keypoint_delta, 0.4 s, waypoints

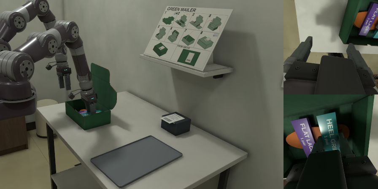R -251 579 1283, 14 99 10, 61 -1 -79, 41. L -441 487 1441, 11 99 -13, 60 -17 -78, 94. Base. Camera 632, 2 33 94, 100 -5 0

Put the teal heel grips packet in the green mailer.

R500514499503499498497499506 L500500500 B500500500
